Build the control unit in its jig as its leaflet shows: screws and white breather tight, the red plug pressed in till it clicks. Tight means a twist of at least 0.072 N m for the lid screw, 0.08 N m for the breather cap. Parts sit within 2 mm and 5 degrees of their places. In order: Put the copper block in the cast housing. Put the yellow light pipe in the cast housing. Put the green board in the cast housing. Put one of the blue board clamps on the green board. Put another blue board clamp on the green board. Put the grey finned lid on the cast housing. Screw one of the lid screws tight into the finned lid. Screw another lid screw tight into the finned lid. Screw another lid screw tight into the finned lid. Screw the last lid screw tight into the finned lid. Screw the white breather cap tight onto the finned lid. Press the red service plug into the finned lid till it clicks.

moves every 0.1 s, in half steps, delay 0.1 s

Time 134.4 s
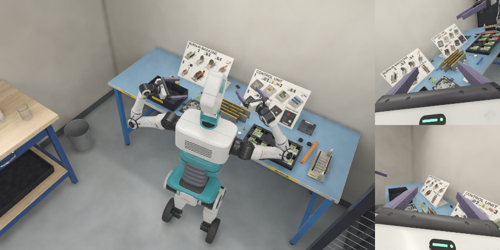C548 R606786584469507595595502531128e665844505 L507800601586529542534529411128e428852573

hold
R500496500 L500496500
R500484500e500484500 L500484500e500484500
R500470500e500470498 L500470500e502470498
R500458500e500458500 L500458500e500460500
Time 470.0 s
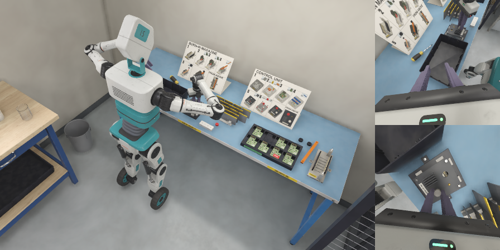C548 R532863622500600500598500517021e558803552 L449815672558582499499500400048e343791685

R500500500500610500500
R500500500500610500500
R500500500500608498500
R500500500500608498500
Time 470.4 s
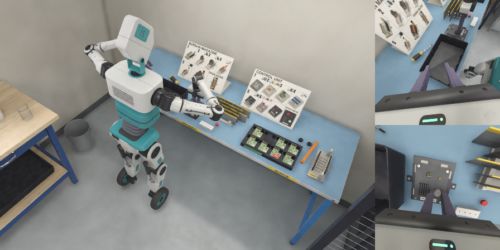C548 R532863622500600500579500439021e557806552 L449815672557582499499500400048e343791685

R500500500500610500500
R500500500500610500500
R500500500500608500500
R500500500500610500500
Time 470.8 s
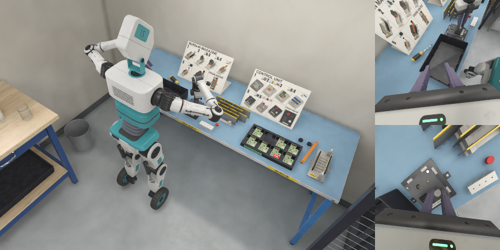C548 R532863622500600500508500400021e557808552 L449815672557582499499500400048e343791685

R500500500500610500500
R500500500498594500500
R500500500498566500500e499500504
R500500500500536500500
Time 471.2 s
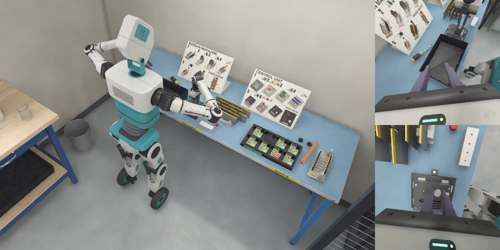C548 R532863621500600499431499427022e556811552 L449815672557582499499500400048e343791685

R500500500502514500500
R500500500500504500500
hold
hold
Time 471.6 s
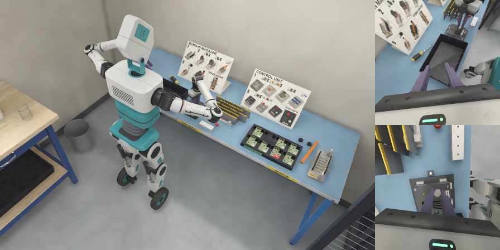C548 R532863621500600500424500435021e556810552 L449815672557582499499500400048e343791685

hold
hold
R502502500
hold
hold
hold
R502502500500500500514
R502502500500500500507
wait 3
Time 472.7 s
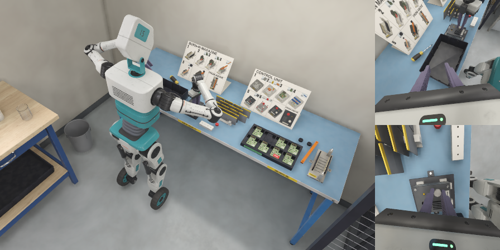C548 R532863621500600500424500435030e556810552 L449815672558582499499500400048e343791685

hold
R498500500500476500500
R498500500500432500500
R500498500500400500500
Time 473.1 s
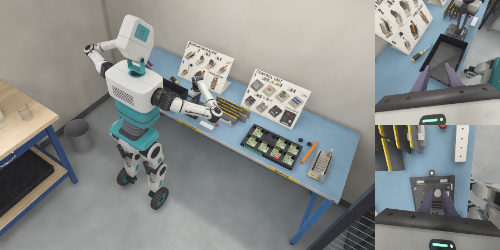C548 R532863621500600500434500425028e556810552 L449815672557582499499500400048e343791685

R500498500500392500500
R500500500500392502500
R500500500500390502500
R500500500500390500500
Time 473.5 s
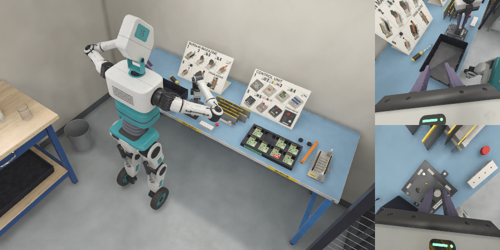C548 R532863621500600499510499401028e557808552 L449815672558582499499500400048e343791685

R500500500502392500500
R500500500500392500500
R500500500500390500500
R500498500500390502500
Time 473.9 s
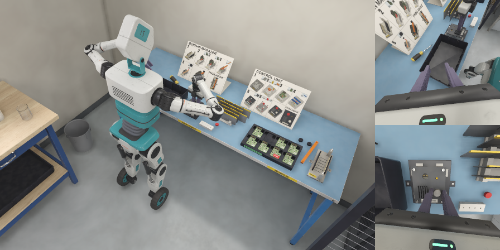C548 R532863621500600499581499441028e557806552 L449815672557582499499500400048e343791685

R500500498500392502500
R500500500500416500500
R500500502500460500500
hold
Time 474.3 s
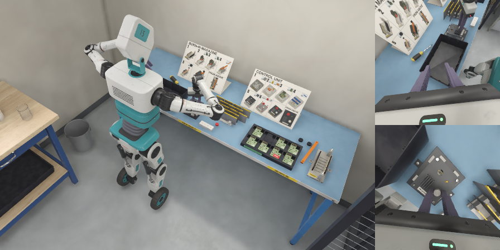C548 R532863621500600499600500506028e558804552 L449815672557582499499500400048e343791685

R500500500
R500500500500500500495
hold
R500500500
hold
R500500500502502500495
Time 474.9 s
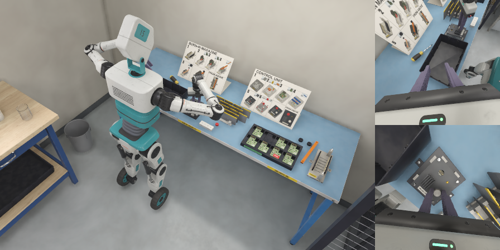C548 R532863621500600499600500507023e558804552 L449815672557582499499500400048e343791685

hold
R500500500500500500500
hold
R500500500500526500495
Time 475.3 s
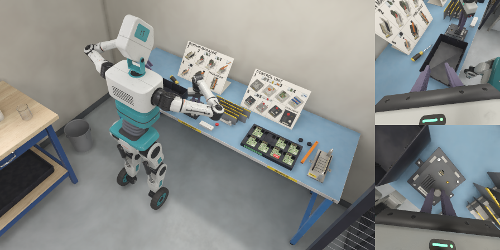C548 R532863621500600500600500507022e558804551 L449815672557582499499500400048e343791685

R500500500500570500500
R500500500500600500500
R502500500500610500500
R502500498498610500500e500502502
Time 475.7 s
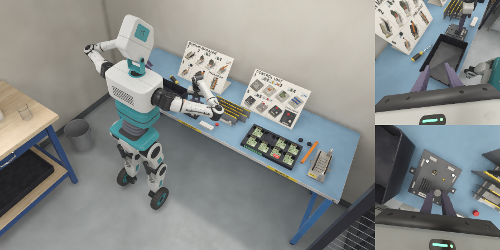C548 R532863621500600500593500463022e557806551 L449815672557582499499500400048e343791685

R502500498498610498500
R502500498500612498500
R502500498500612500500
R502502498498610500500
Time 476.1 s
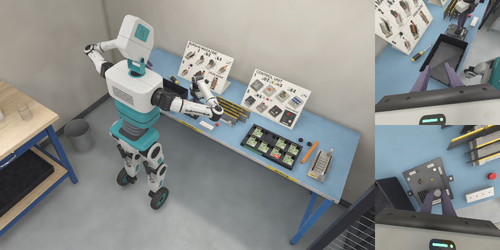C548 R532863622500600500535500406022e557807551 L449815672557582499499500400048e343791685

R502502498498610500500
R500502500500610500500
R500502500500612500500
R498502500500586500500
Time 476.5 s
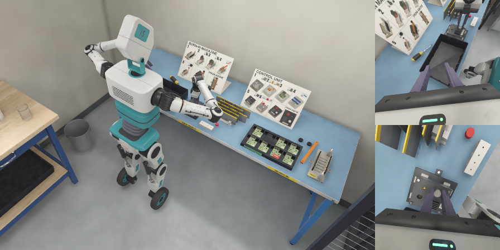C548 R532863621500600500455500411022e556809551 L449815672558582499499500400048e343791685

R500500502498542500500
R500500502
hold
hold
